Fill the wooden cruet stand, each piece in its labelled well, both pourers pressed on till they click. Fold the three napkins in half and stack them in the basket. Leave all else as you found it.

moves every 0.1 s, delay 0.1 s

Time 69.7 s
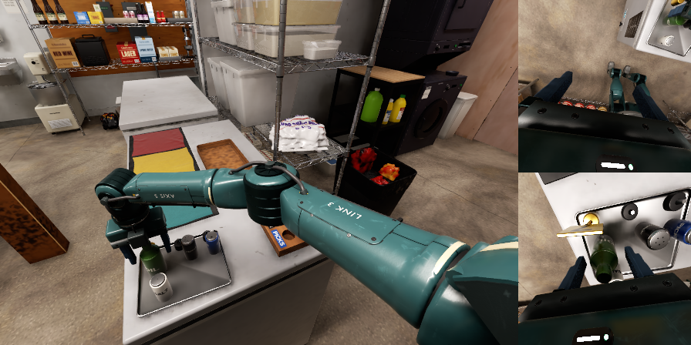C535 R433625331500600500591500541070e506558317 L400558265500600500591500541110e372525198 E476536

R501514500
R500507500
hold
hold
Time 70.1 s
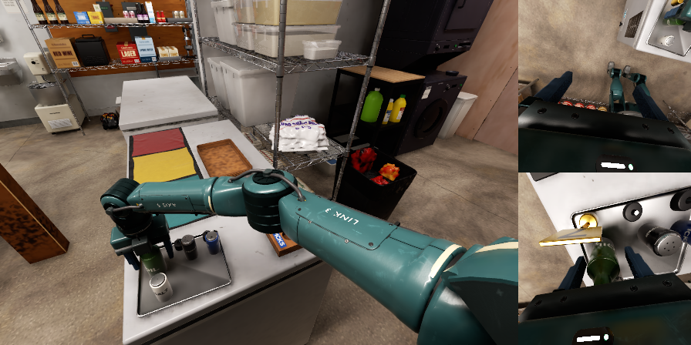C535 R433628331500600500591500541070e506560316 L400558265500600500591500541110e372525198 E476536

R500500500
R500500500500500500493
hold
R500500500500500500493
hold
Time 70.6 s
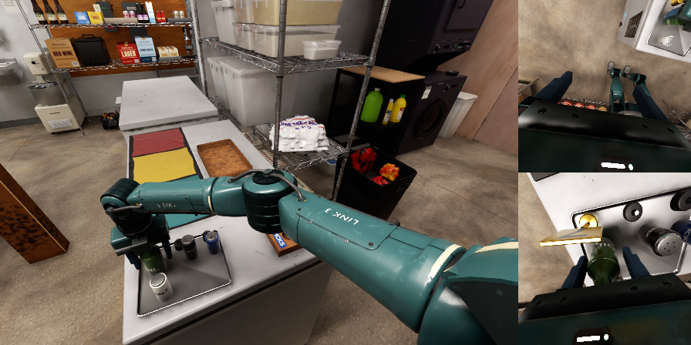C535 R433628331500600500591500541059e506560316 L400558265500600500591500541110e372525198 E476536

R500500500500500500493
hold
R500500500500500500493
hold
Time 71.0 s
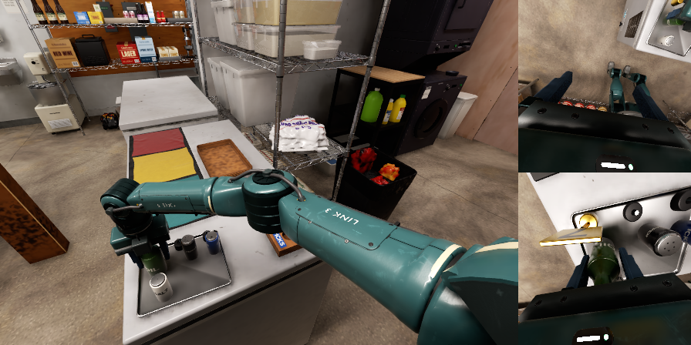C535 R433628331500600500591500541047e506560316 L400558265500600500591500541110e372525198 E476536

R500500500500500500493
hold
R500500500500500500493
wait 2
R500491500
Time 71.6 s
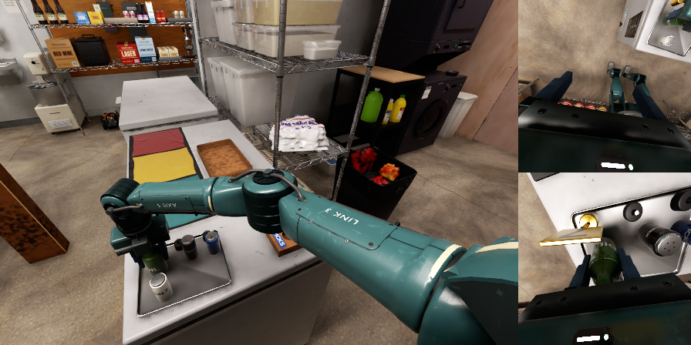C535 R433628331500600500591500541045e506560316 L400558265500600500591500541110e372525198 E476536

R500480500
R499467500
R500459501
R503457503499499500500
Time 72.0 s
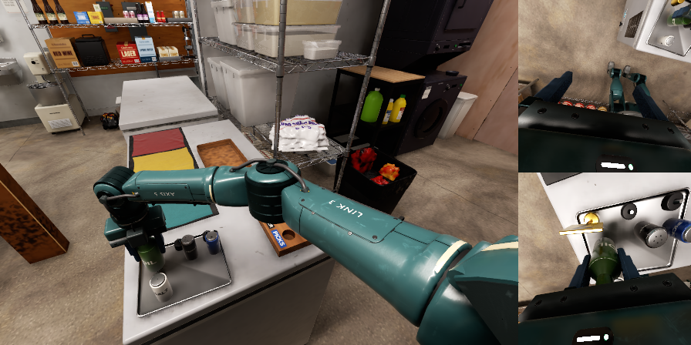C535 R433616331500600501591500541045e508554318 L400558265500600500591500541110e372525198 E476536

R508460505
R517471512
R527483520
R533492524
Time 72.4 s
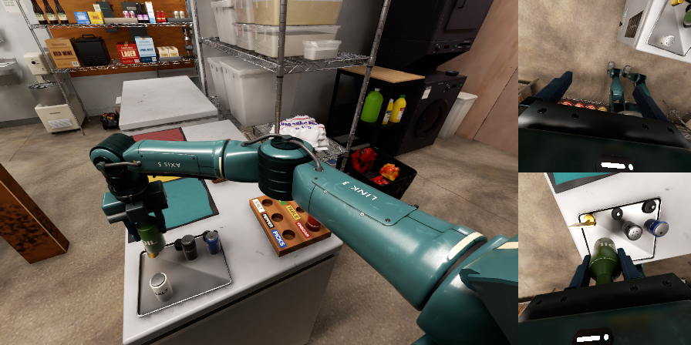C535 R440604337500600500591500542045e515548324 L400558265500600500591500541110e372525198 E476536

R535497525
R535499525
R535500525
R535500525
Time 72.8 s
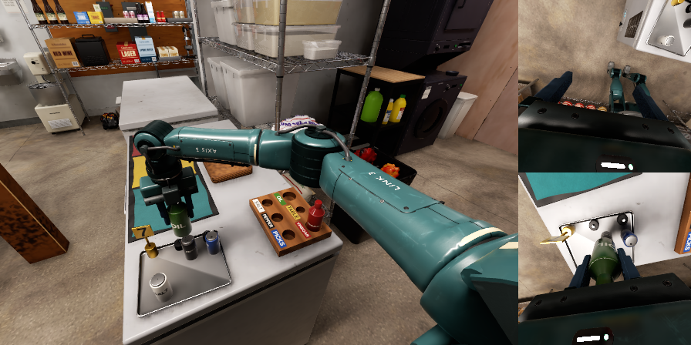C535 R455603347500600500591500542045e528548330 L400558265500600500591500541110e372525198 E476536

R535500525
R534499524
R535499525
R535499525
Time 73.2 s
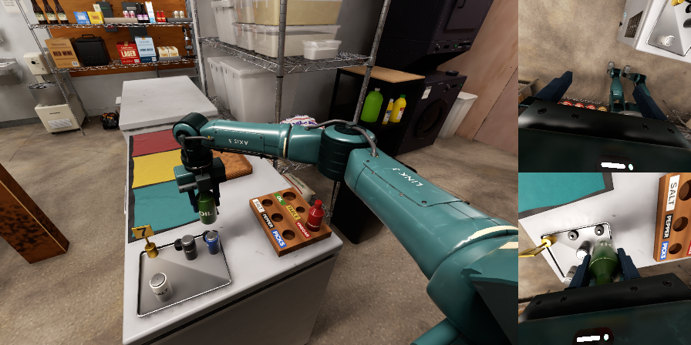C535 R469603358500600500591500542045e541547332 L400558265500600500591500541110e372525198 E476536

R535500525
R535500525
R535500525
R534499524
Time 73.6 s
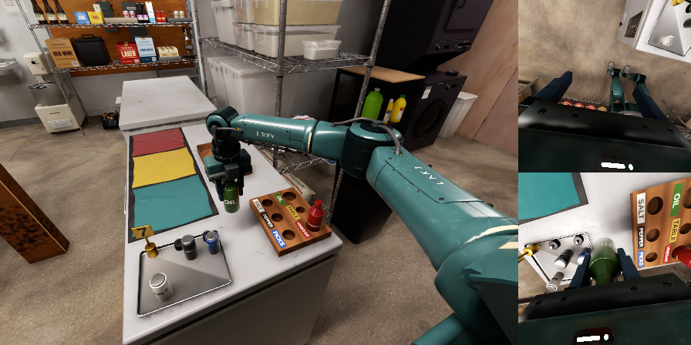C535 R484603369500600500591500542045e551547333 L400558265500600500591500541110e372525198 E476536

R534499525
R534499525
R535499525
R535500524
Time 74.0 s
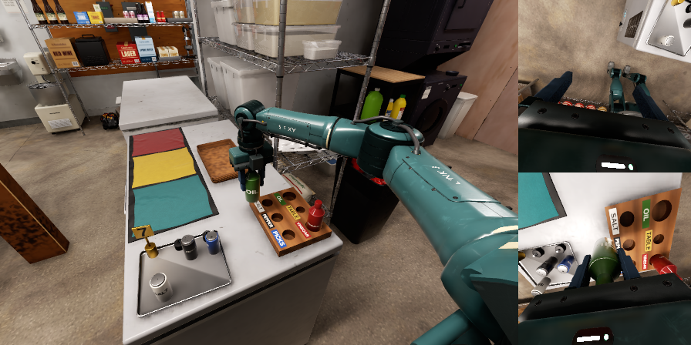C535 R498603379500600500591500542045e558547333 L400558265500600500591500541110e372525198 E476536

R535500525
R535499525
R534499524
R534499524
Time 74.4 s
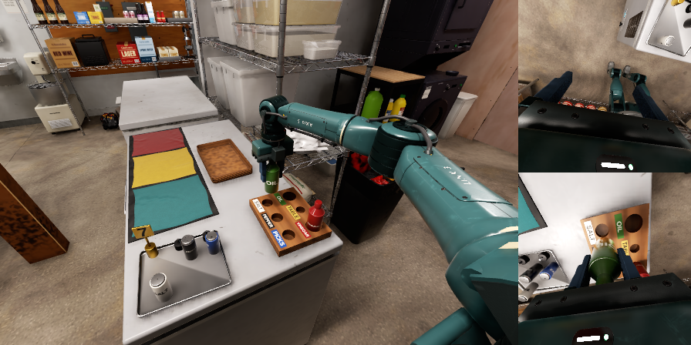C535 R513603390500600500591501542045e562547333 L400558265500600500591500541110e372525198 E476536

R534501524
R530510522
R520513514e495500501
R509509506e498497500
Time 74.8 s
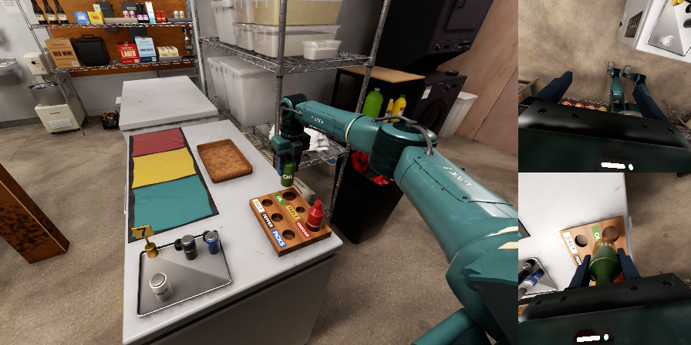C535 R525607399499600499591501542045e561547333 L400558265500600500591500541110e372525198 E476536

hold
hold
hold
R501502500500504500500
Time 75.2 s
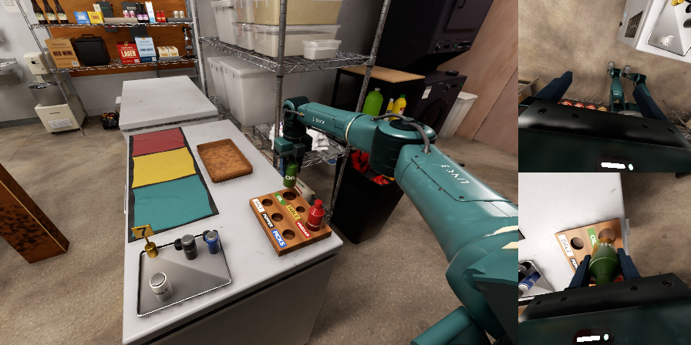C535 R525607399500600500591500542045e561546333 L400558265500600500591500541110e372525198 E476536

R501504501500507500500
R502506501500510499500
R502508501500512499500
R502509502500514500500
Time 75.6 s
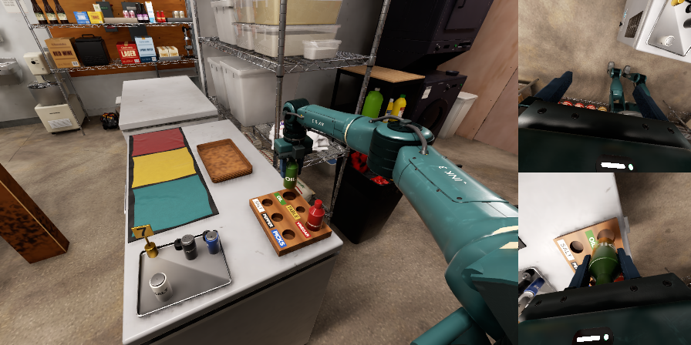C535 R526610400500600500596500529045e560547333 L400558265500600500591500541110e372525198 E476536

R502509502500514500500
R502509502501513500500
R501509501501512500500
R501511501500508500500
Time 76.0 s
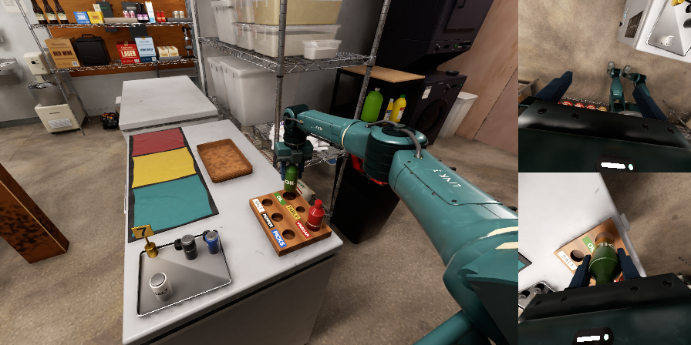C535 R527614400500600500600500510045e559549333 L400558265500600500591500541110e372525198 E476536

R501513500
R500512500
R500508500
hold
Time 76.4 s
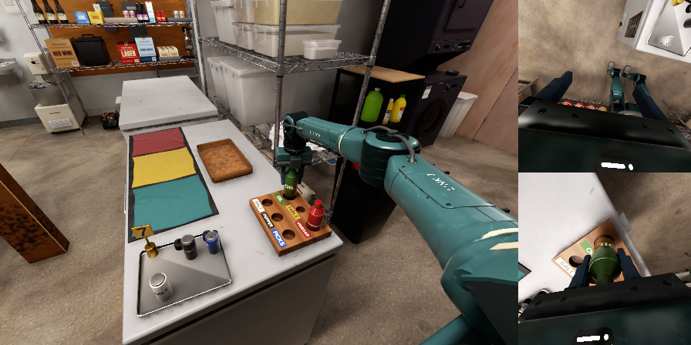C535 R527619400500600500600500507045e557552333 L400558265500600500591500541110e372525198 E476536

hold
hold
R500501500
R500503500
R500506500
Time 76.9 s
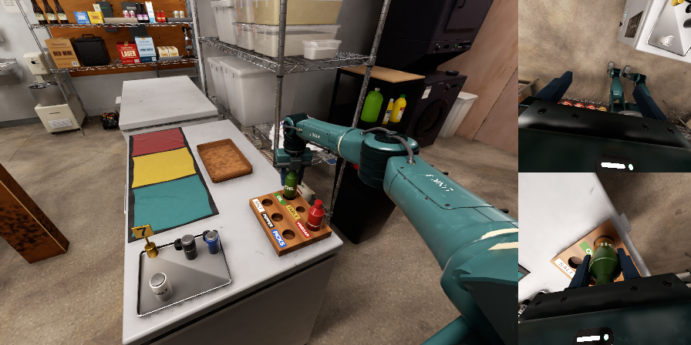C535 R527620400500600500600500507045e557552333 L400558265500600500591500541110e372525198 E476536

R500507500
R500508500
R500507500
R500507500
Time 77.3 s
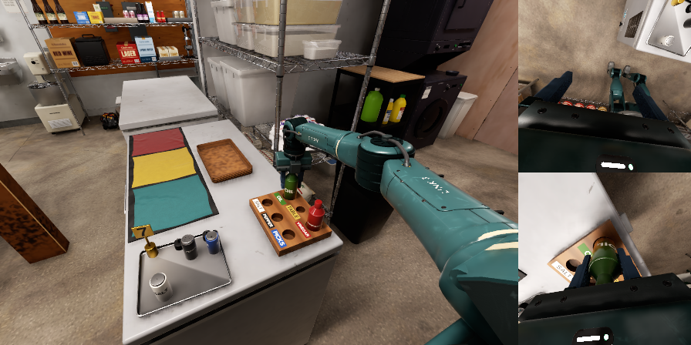C535 R527623400500600500600500507045e556554332 L400558265500600500591500541110e372525198 E476536

R500507500
R500507500
R500506500
R500504500
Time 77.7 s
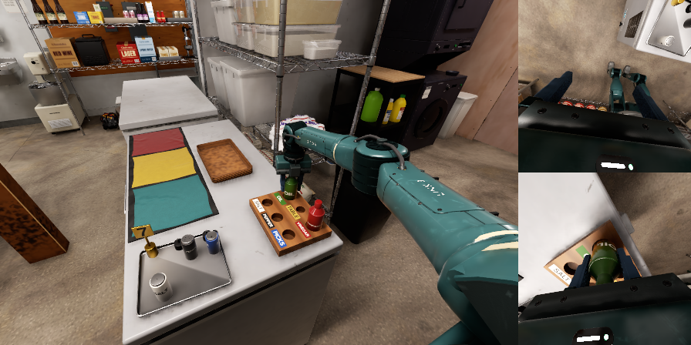C535 R527626400500600500600500507045e554556332 L400558265500600500591500541110e372525198 E476536

R500502500
R500501500
R500500500500499500500
hold
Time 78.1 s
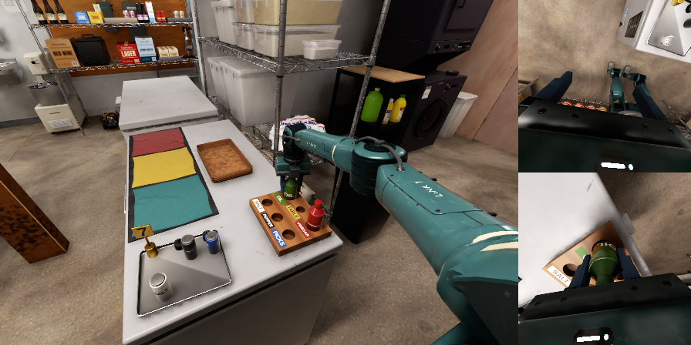C535 R527627401500600500600500508045e554556332 L400558265500600500591500541110e372525198 E476536

hold
R500500500500500500519
hold
hold
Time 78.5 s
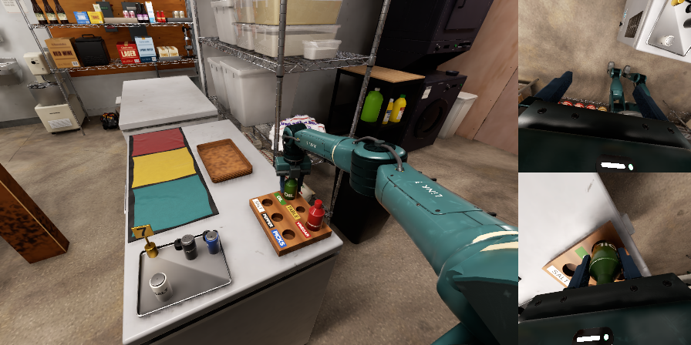C535 R527627401500600500600500508057e554556332 L400558265500600500591500541110e372525198 E476536

hold
hold
hold
R499490500
R499478500
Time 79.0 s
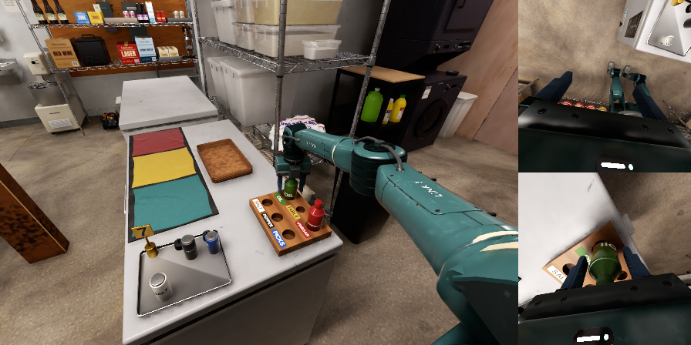C535 R527627400500600500600500508064e554556332 L400558265500600500591500541110e372525198 E476536

R500465500
R500459499
R498456498500501500500
R493458494
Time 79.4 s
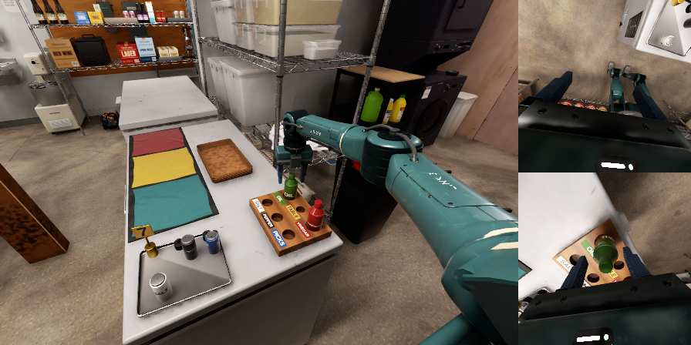C535 R526612400500600500600500508064e560547333 L400558265500600500591500541110e372525198 E476536

R484468485500499500500
R475480476499497500500
R470492470499496500500
R468499468500496501500
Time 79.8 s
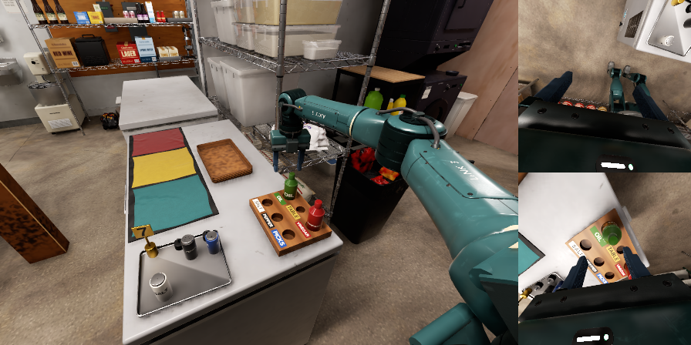C535 R519600393501600500600499510064e565543333 L400558265500600500591500541110e372525198 E476536

R467502468500496501500
R467503468499496500500
R467503468499496500500
R467503467499496500500
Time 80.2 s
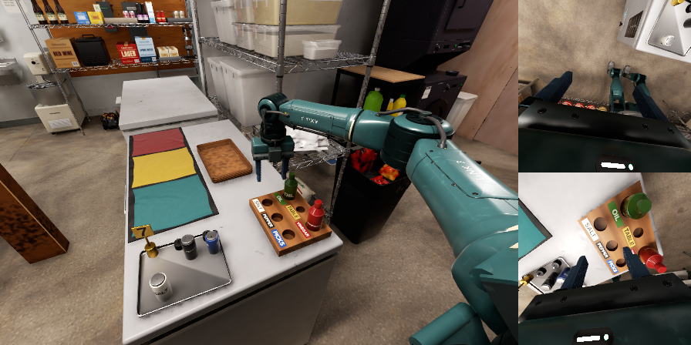C535 R506601379500600500599500516064e564543332 L400558265500600500591500541110e372525198 E476536

R468503467500496500500
R468503468500496500500
R467503468500496501500
R467502468499496501500
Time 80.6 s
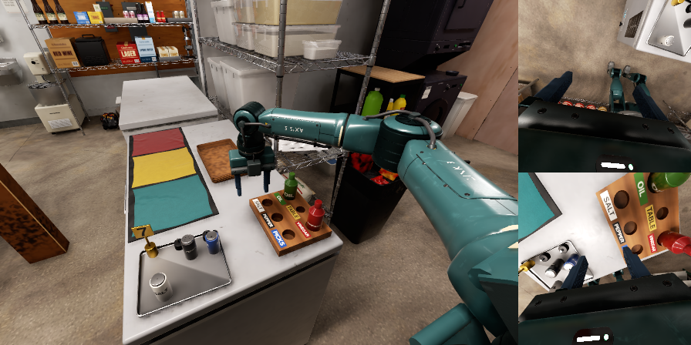C535 R492602365501600501598499521064e560544333 L400558265500600500591500541110e372525198 E476536

R467502467499496500500
R468502468500496500500
R468502468500496500500
R468502468500496500500
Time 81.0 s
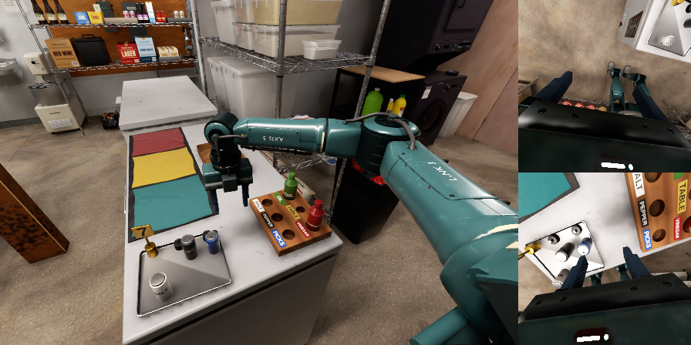C535 R479603351500600500596500527064e551545333 L400558265500600500591500541110e372525198 E476536

R467503468500496500500e474500498
R467503468500496500500e473500497
R467502468499496501500e471501496
R468503467499496500500e471501495
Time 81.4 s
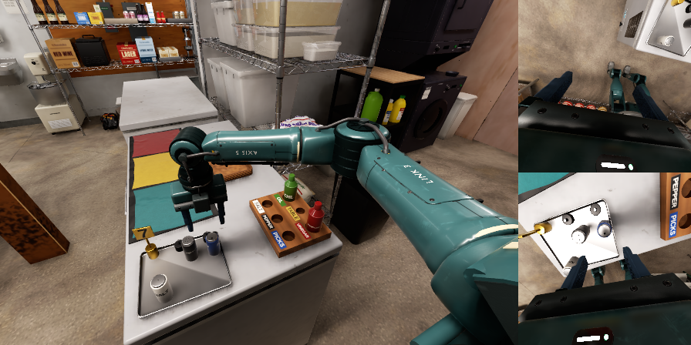C535 R465605338500600501594499533064e539547332 L400559265500600500591500541110e372525198 E476536

R468502468500496500500
R468503468500496500500
R468504469500496501500
R470509470500496501500
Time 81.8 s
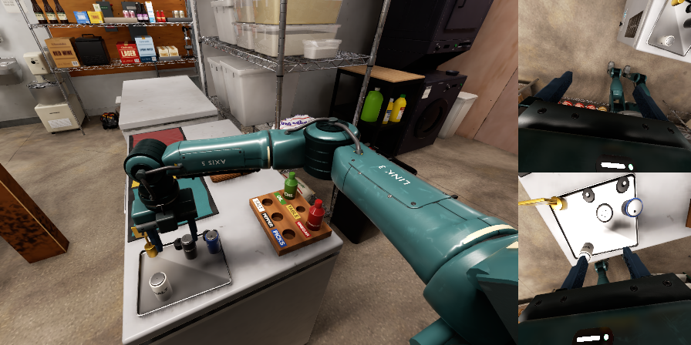C535 R452605324501600500592500538064e525546329 L400558265500600500591500541110e372525198 E476536

R478518478
R488525488500499500500
R495525495
R499518499
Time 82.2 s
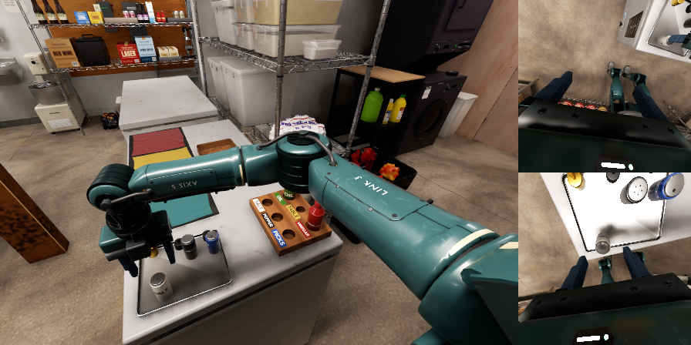C535 R444613316500600500591500541064e518550325 L400558265500600500591500541110e372525198 E476536

R500510500
hold
hold
hold
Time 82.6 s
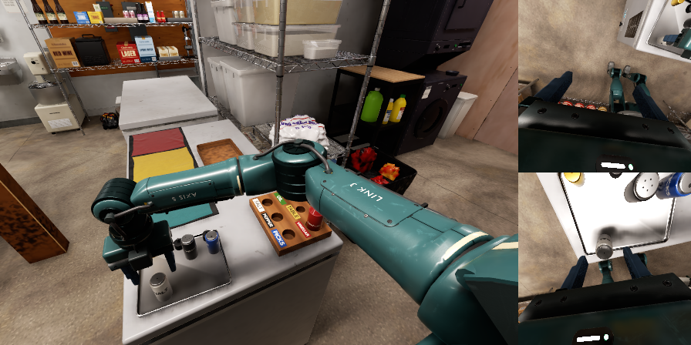C535 R444616316500600500591500541064e518552325 L400558265500600500591500541110e372525198 E476536

R500509500
R500519500
R501525500
R500523500
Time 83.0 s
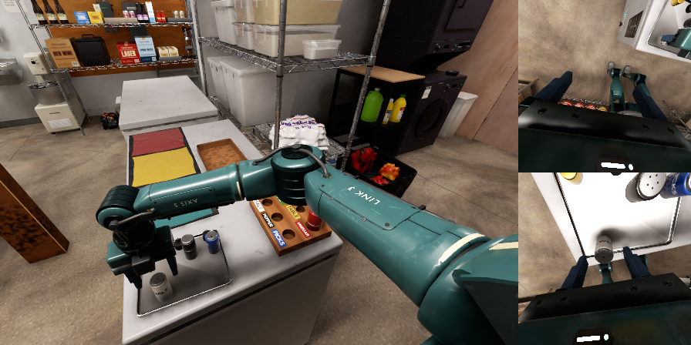C535 R444623316500600500591500541064e518555324 L400558265500600500591500541110e372525198 E476536

R501520499
R500515500
R500508500
hold
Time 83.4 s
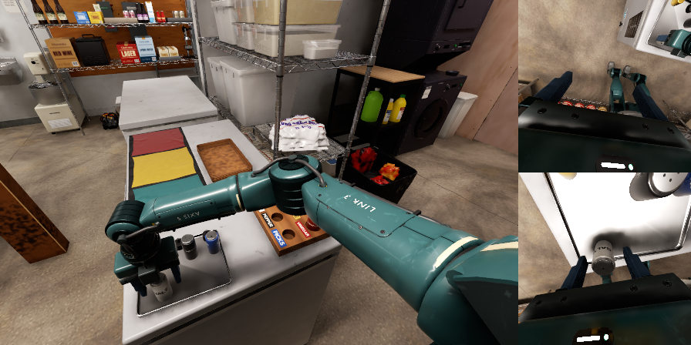C535 R444629316500600500591500541064e517558323 L400558265500600500591500541110e372525198 E476536

R500500500
hold
R500500500500500500493
hold
R500500500500500500493
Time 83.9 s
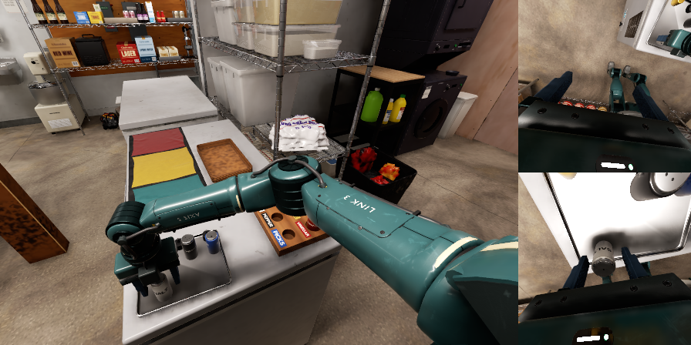C535 R444629316500600500591500541057e517558323 L400558265500600500591500541110e372525198 E476536

hold
R500500500500500500493
hold
R500500500500500500493
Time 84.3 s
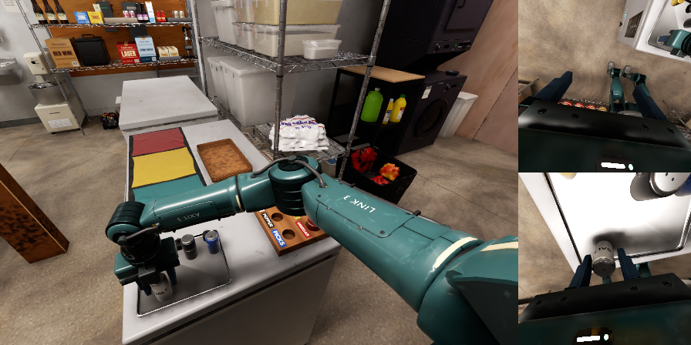C535 R444629316500600500591500541045e517558323 L400558265500600500591500541110e372525198 E476536

hold
R500500500500500500493
hold
R500500500500500500493
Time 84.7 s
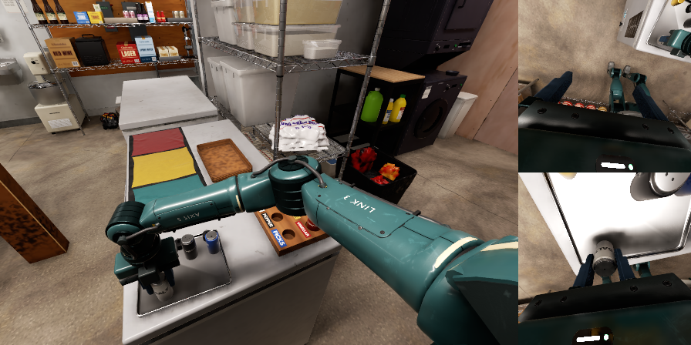C535 R444629316500600500591500541035e517558323 L400558265500600500591500541110e372525198 E476536

hold
R500500500500500500493
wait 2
R500490500
R500479500
R500467501
R500460501
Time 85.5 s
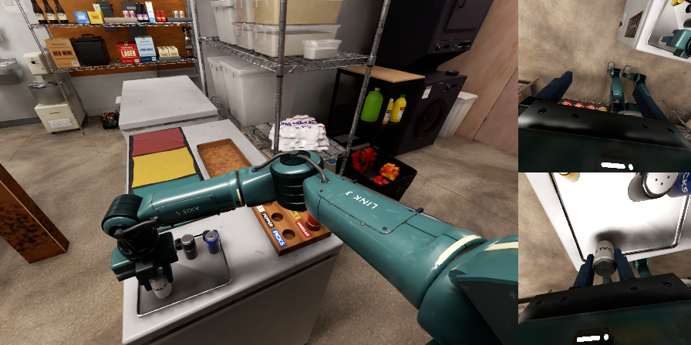C535 R444622316500600500591500541035e518554325 L400558265500600500591500541110e372525198 E476536

R502457503
R506460507
R514471517500501500500
R522483526500502500500
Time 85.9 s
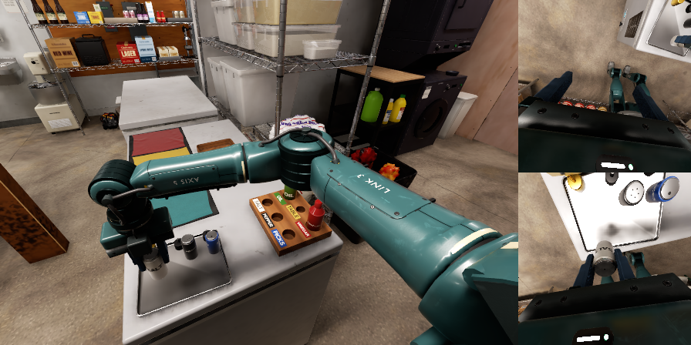C535 R447606319500600500591500541035e522546327 L400558265500600500591500541110e372525198 E476536

R527493532
R528497533500502500500
R528500533500503499500
R528500533
